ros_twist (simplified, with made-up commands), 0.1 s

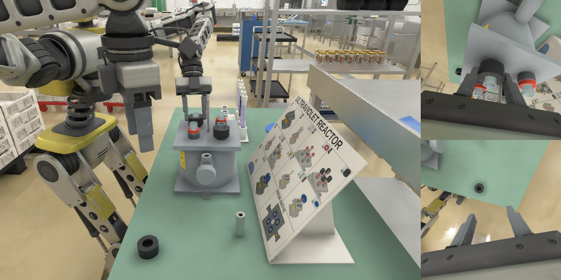R 420 -380 330, 0 0 -100, 71 -71 0, 58. L 365 31 197, 22 -45 -87, 90 43 0, 46. Base. Camera 641 -725 523, -26 85 -45, 96 29 1

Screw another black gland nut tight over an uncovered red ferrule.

right_twist: {linear: {x: 0.000, y: 0.000, z: 0.000}, angular: {x: 0.00, y: 0.00, z: 0.00}}
right_gripper: {position: 0.058}
left_twist: {linear: {x: 0.008, y: 0.002, z: 0.000}, angular: {x: 0.00, y: 0.00, z: -1.32}}
left_gripper: {position: 0.036}
cmd_vel: {linear: {x: 0.000, y: 0.000}, angular: {z: 0.00}}
